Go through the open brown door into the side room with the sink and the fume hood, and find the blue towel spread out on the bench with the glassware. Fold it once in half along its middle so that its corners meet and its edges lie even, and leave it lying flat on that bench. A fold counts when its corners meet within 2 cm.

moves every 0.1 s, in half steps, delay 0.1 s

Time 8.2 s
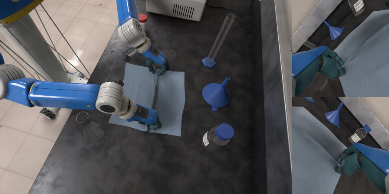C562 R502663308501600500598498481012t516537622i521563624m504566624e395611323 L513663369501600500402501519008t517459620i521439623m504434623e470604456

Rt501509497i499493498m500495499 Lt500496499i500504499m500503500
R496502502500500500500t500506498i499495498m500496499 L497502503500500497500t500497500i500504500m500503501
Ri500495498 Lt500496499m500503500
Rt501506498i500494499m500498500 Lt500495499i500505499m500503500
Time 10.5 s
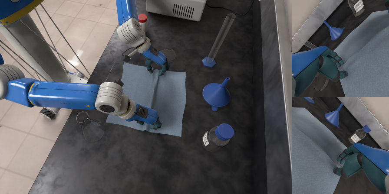C562 R502662308502600500598498481028t515526624i521569625m504569625e395611323 L513662369502600500402502520029t515475624i521431625m504431625e470603456

Rt500489500i500501500 Lt500512500
Rt500488499i500503500m500506500 Lt500513500i501491500m500491500
Lt500511500
Rt500490499i500505500m500508500 Lt500512500i501492500m500492500
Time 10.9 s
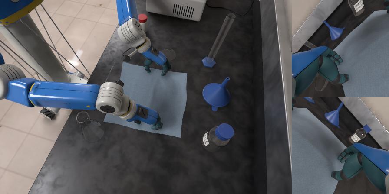C562 R502662308501600500598499481044t515515624i521574625m504573625e395611323 L513662369502600500402502520049t515485624i521422625m504422625e470603456

Rt499492500i500505500m500508500 Lt500506500i500496500m500495500
Rt499495501m500508501 L497504503499498501500t501492500i499505500m500502500
R499502501t500502501i500497500m500499500 Lt501481499i499513499m501507500
Rt500512500i500491499m500494499 Lt502475497i499517498m501510499
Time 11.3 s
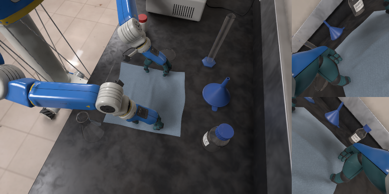C562 R502662308501600500598499481057t515507624i521579625m504581625e395611323 L513662369501600500402501519060t515491624i521416625m504416625e470603456

Rt501520499i500486499m500491499
Rt501521498i500488498m500492499 L500502503t500492499i500506500m500506500
Rt500499501i500508501m500504501 Lt499500501
Rt500491501 Lt499504502i500500501
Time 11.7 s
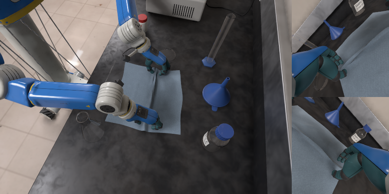C562 R501662308501600500598499481032t515522623i521567624m504573624e395611323 L513663369501600499402501519024t516468621i521432624m505426624e470604456

Rt499487501 Lm500502501
Rt500489500 L499502501501500501500t500503501
Rt500491500i500502500 Lt500503501m500502501
Ri500501500
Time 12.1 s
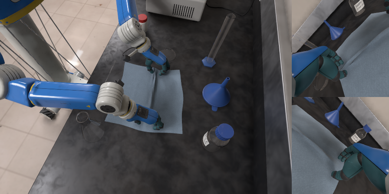C562 R502662308501600500598499481048t515515624i521578625m504579625e395611323 L513662369501600499402501519025t516471623i521432624m504429624e470604456

Rt500495501 Lt500503501
Rm500501500 L497502503
R499496501t500497501 L497496503t500503501i500499501
R496490502t500498500 L497490503t500507501i501495501m500496501
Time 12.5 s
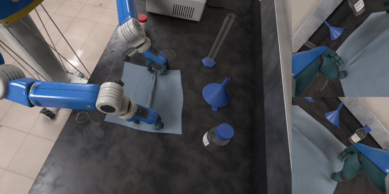C562 R502662308501600500598499481053t515511625i521579625m504579625e395610323 L513662369501600500402501519026t516472624i521432625m504430625e470603456

R496480502t500499500 L497480503t500509500i501493500m500494500
R493472502t500503500 L497472503m500495500
R492468503t500504500 L493468505t500509500i500492500m500493500
R490468505t500504500 L490470505
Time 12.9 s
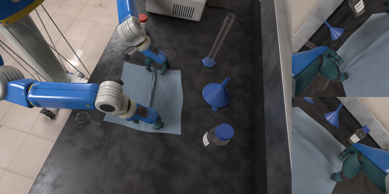C562 R501660308501600500598499481055t515510625i521579625m504579625e394610322 L513660369501600500402501519040t515480624i521426625m504425625e470603457

R493478505 L492478503
R497488503t500502500
hold
hold
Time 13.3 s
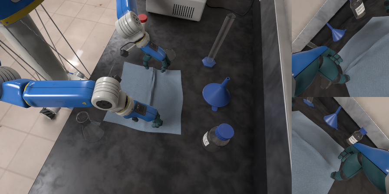C562 R500656308501600500598499481051t515513625i521579625m504579625e393610320 L512656370501600500402501519051t515487624i521420625m504420625e471602457

hold
L496506504t500503500i500497500m500497500
L493518505m500496500
L493526505
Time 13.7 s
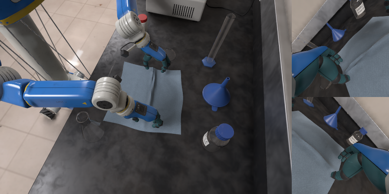C562 R500656308501600500598499481050t515514625i521579625m504579625e393610320 L512656369501600500402501519052t515487624i521419625m504420625e471602457

L494526503
L496522504
L497516503t500503500i500497500m500498500
L500508503
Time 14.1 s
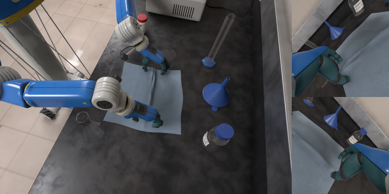C562 R500656308501600500598499481050t515514625i521579625m504579625e393610320 L511662370501600500402501519057t515489624i521417625m504416625e470604457

Lt500505500i500495500m500495500
R499498501 L499504504t500505500m500494500
Lt500506500m500494500
Lm500495500
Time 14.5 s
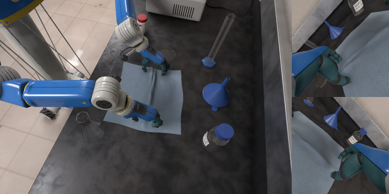C562 R500656308501600500598499481050t515514625i521579625m504579625e393610320 L511662370501600500402501519065t515493624i521413625m504413625e469605457

Lt500507500i500497500m500494501
Lm500494501
Lt501508499i500495500m500492500
hold
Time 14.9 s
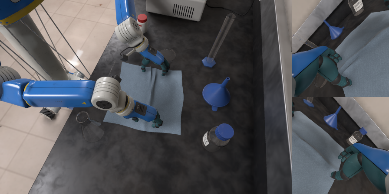C562 R500656308501600500598499481050t515514625i521579625m504579625e393610320 L511662370501600500402501519075t515499625i521410625m504409625e469605457

Lt501507499i500495500m499491500
hold
Lt500506500i500495500m500492500
Lm500494500
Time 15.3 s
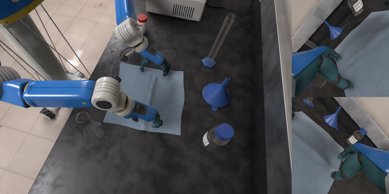C562 R500656308501600500598499481050t515514625i521579625m504579625e393610320 L511662370501600500402501519088t516506624i521404626m504401625e469605457

Lt500505499i500496500m500492500
Lt500504499m500494500
hold
Lt500499501m500499500
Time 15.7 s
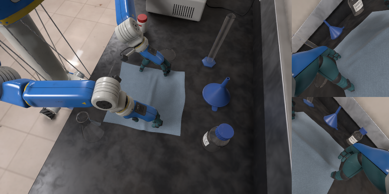C562 R500656308501600500598499481050t515514625i521579625m504579625e393610320 L511662370501600500402501519096t515511623i522399625m504394625e469605457

Lt500496501
Lm500501500
Lt500494502i499505501m500503501
Lt500486503i499511501m500508501
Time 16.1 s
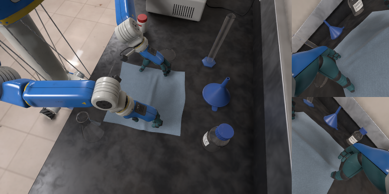C562 R500656308501600500598499481050t515514625i521579625m504579625e393610320 L511662370501600500402501519096t515510623i522399625m504394625e469605457

L500498503t500483503i499514501m500509501
R497498503 L499492504500500500500t500486503i500509501
R496500504 L499486504t500485502i500508500m500507500e507490504
R496502504 L499484504t501488501i500507500m500506500
